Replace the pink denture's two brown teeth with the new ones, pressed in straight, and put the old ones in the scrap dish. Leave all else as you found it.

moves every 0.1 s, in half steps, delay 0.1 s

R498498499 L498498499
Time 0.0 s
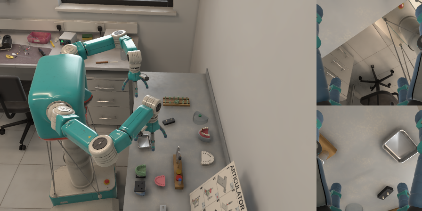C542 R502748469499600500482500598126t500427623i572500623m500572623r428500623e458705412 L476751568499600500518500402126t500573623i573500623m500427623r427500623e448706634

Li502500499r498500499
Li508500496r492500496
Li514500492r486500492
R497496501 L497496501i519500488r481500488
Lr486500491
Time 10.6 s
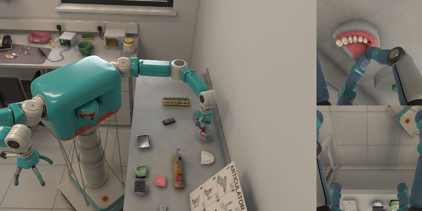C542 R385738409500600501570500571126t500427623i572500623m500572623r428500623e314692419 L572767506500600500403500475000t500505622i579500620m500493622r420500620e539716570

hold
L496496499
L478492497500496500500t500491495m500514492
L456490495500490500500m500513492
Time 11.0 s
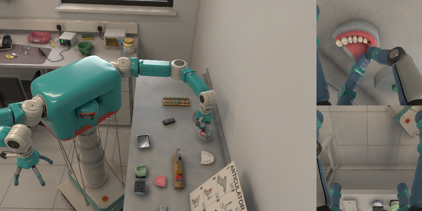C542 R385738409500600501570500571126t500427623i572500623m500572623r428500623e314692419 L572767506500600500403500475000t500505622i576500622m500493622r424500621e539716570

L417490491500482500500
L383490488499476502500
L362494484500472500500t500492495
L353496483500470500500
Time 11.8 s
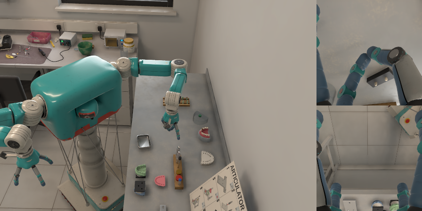C542 R385738409500600501570500571126t500427623i572500623m500572623r428500623e314692419 L524766499501600500417501444000t500506622i576500622m500493623r424500621e539716570

L378520485500474500500
L401536487500478500500
L435538493499484502500
L464532496501492503500
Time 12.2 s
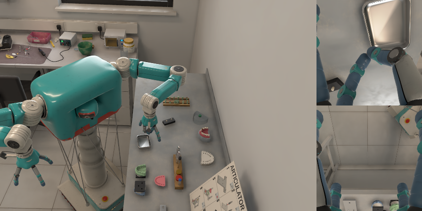C542 R385738409500600501570500571126t500427623i572500623m500572623r428500623e314692419 L498770496501600500429501429000t500506622i576500622m500493623r424500621e537719557

L484518499
L494506501500498500500
hold
hold
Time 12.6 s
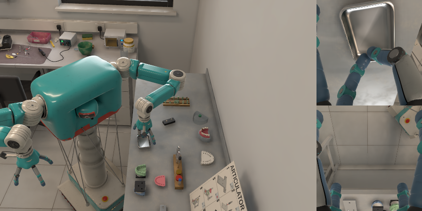C542 R385738409500600501570500571126t500427623i572500623m500572623r428500623e314692419 L493775495500600500432500426000t500506622i576500622m500493623r424500621e536722553

hold
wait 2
L502496501
hold
L500498500
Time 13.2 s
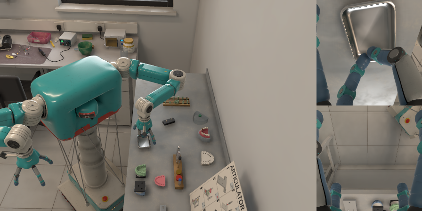C542 R385738409500600501570500571126t500427623i572500623m500572623r428500623e314692419 L493775495500600500432500426000t500506622i576500622m500493623r424500621e536722554

hold
hold
L499508502
L499522502
L499530502
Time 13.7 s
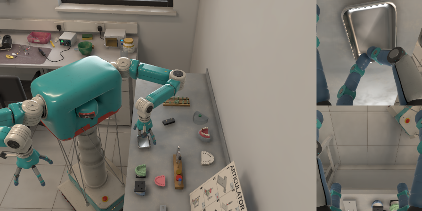C542 R385738409500600501570500571126t500427623i572500623m500572623r428500623e314692419 L493776495500600500433500426000t500506622i576500622m500493623r424500621e536723554

L498530499t500494497m500509495
L498520499t500498499m500503498
Lt500501500m500499500
L499500502t500502500m500498500
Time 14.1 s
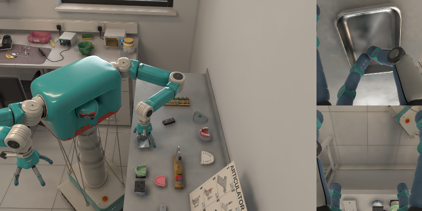C542 R385738409500600501570500571126t500427623i572500623m500572623r428500623e314692419 L493782495500600500432500426000t500506623i576500622m500493623r424500621e536726554

Lt500503500m500497500
Lt500504500m500496500
Lt500505500i510500495m500496500r491500495
Lt500504500i512500494r486500492
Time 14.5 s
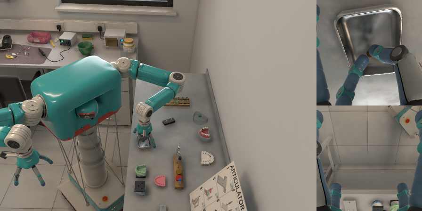C542 R385738409500600501570500571126t500427623i572500623m500572623r428500623e314692419 L493782495500600500432500426006t500509623i576500622m500489623r424500621e536726554

Lt500503500i512500493m500498500
Li509500494r490500493
Li505500496m500499500r492500494
Li505500496
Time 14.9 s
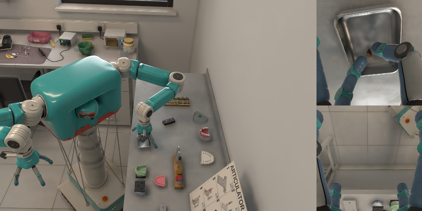C542 R385738409500600501570500571126t500427623i572500623m500572623r428500623e314692419 L493782495500600500432500426013t500514623i588500615m500487623r411500614e536726554

Lr496500497
Lr498500498
Li503500497
L499496502i503500497
L501486503i503500497
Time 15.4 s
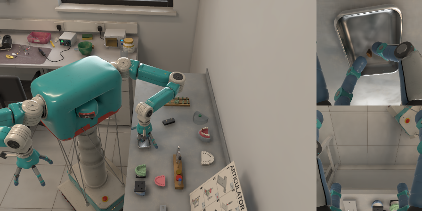C542 R385738409500600501570500571126t500427623i572500623m500572623r428500623e314692419 L493782495500600500432500426014t500514623i592500613m500486623r404500609e536726554

L502474504500496500500i506500494
L511456512500488500500
L524442525500474500500
L544444546500452500500i503500497
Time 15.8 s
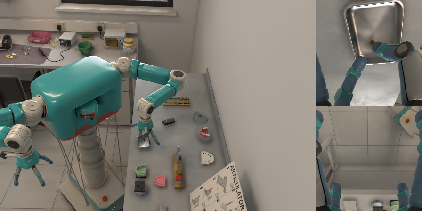C542 R385738409500600501570500571126t500427623i572500623m500572623r428500623e314692419 L495775497500600500437500422014t500514623i593500611m500486623r404500608e536724555

L562456565500432500500i503500497
L580474582500416500500
L589490590500404500500
L591500594500400500500e484466633
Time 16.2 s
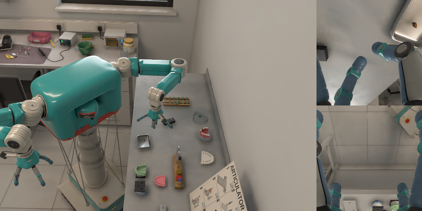C542 R385738409500600501570500571126t500427623i572500623m500572623r428500623e314692419 L509768512500600500486500401014t500514623i593500612m500486623r404500608e539716574

L589504590500404500500
L578514578500416500500
L564526563500432500500
L544530543500454500500
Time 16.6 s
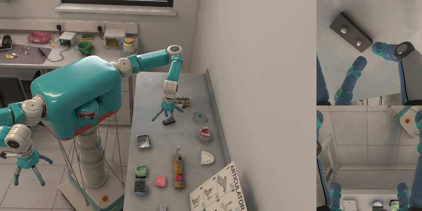C542 R385738409500600501570500571126t500427623i572500623m500572623r428500623e314692419 L527771529500600500550500414014t500514623i593500612m500486623r404500608e534710600

L522526524501474498500
L509514511501490498500
hold
hold
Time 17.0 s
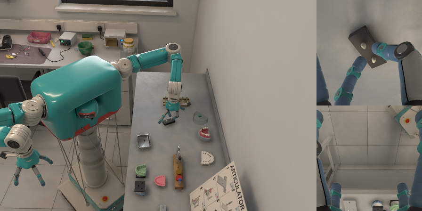C542 R385738409500600501570500571126t500427623i572500623m500572623r428500623e314692419 L532775534500600500565500424014t500514623i593500612m500486623r404500608e531710606

hold
L498504503
L497514508500502500500
L498522511
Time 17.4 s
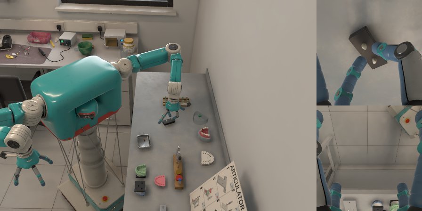C542 R385738409500600501570500571126t500427623i572500623m500572623r428500623e314692419 L532776535500600500564500423014t500514623i593500612m500486623r404500608e531710606

L499522509
L498516506
L498508503
L499502502
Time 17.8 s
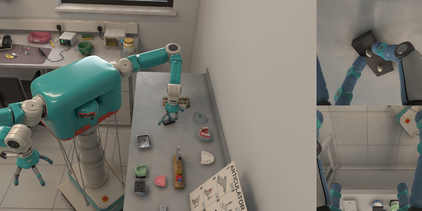C542 R385738409500600501570500571126t500427623i572500623m500572623r428500623e314692419 L532781536500600500564500423014t500514623i593500612m500486623r404500608e531711607

L500500500
hold
Lt500496500m500504500
hold
Lt500496500m500504500
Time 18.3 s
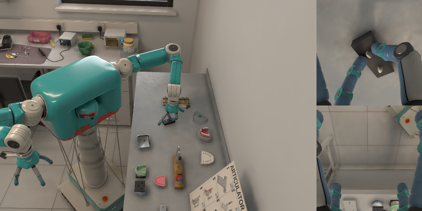C542 R385738409500600501570500571126t500427623i572500623m500572623r428500623e314692419 L532781536500600500564500423011t500512623i593500612m500487623r404500608e531712607

Lt500495500m500505500
hold
Lt500495500m500505500
Lt500499499m500501499
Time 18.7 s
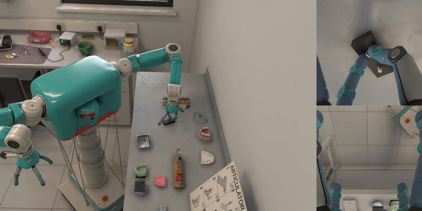C542 R385738409500600501570500571126t500427623i572500623m500572623r428500623e314692419 L532781536500600500564500423003t500508623i593500612m500491623r404500608e531712607

Lt500496497i503500498m500506496r501500502
Lt500493495i499500500m500511493r504500503
Li496500503r505500504
Lt500496498i495500504m500507497r507500506
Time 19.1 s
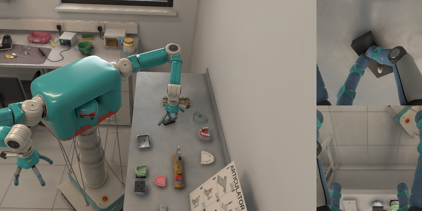C542 R385738409500600501570500571126t500427623i572500623m500572623r428500623e314692419 L532781536500600500564500423000t500506622i592500612m500493622r406500611e531712607

Lt500498499i495500504m500503498
Li496500503
Li499500501m500504498r499500499
Lr498500499
hold
L499494502i502500498
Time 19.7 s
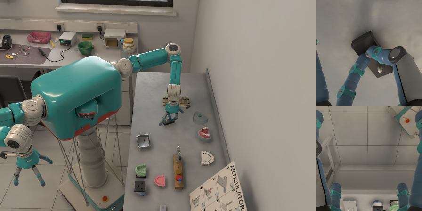C542 R385738409500600501570500571126t500427623i572500623m500572623r428500623e314692419 L532781536500600500564500423001t500507623i588500615m500492623r412500615e531712607

L500488500
L505474496500498500500
L513460492500490500500
L527444482500478500500
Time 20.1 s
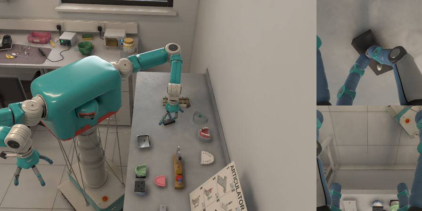C542 R385738409500600501570500571126t500427623i572500623m500572623r428500623e314692419 L532779536500600500564500423001t500507623i587500616m500492623r410500614e531711607

L543436468500464500500
L565446449500446500500
L583466435500432500500
L596484427500422500500r501500501e526516414
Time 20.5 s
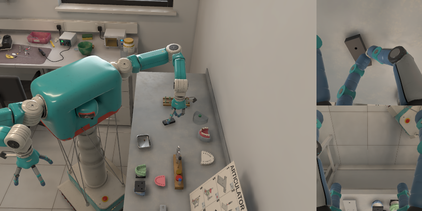C542 R385738409500600501570500571126t500427623i572500623m500572623r428500623e314692419 L539768531500600500578500438001t500507623i586500617m500492623r410500614e533710601

L601494423498416499500t500496498m500506497
L597502425498418499500i503500498m500507496r502500501
L588508436498428499500t500495497i501500499m500508495r502500501
L563512455501448498500t500494497m500509495r503500502
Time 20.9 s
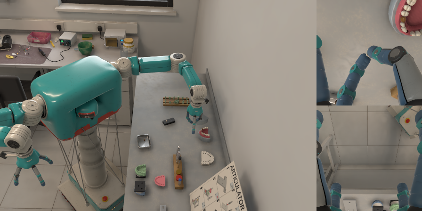C542 R385738409500600501570500571126t500427623i572500623m500572623r428500623e314691419 L562766513499600500600501499000t500507623i586500617m500493622r411500615e538714581

L538510472501468498500t500493496i499500501m500510495r506500504
L518506488499486497500t500494497i496500503m500508496
Lt500497499i496500502m500504498r504500502
Lt500498499i501500499m500503498r500500499
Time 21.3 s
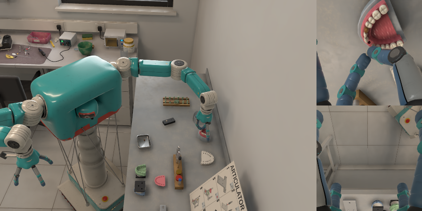C542 R385738409500600501570500571126t500427623i572500623m500572623r428500623e314691419 L572768506499600500597501526000t500506622i586500617m500493622r416500618e539716570

Li504500497
L497498501t500497498i507500495m500504498
L497506501m500505498
L497514501r499500500
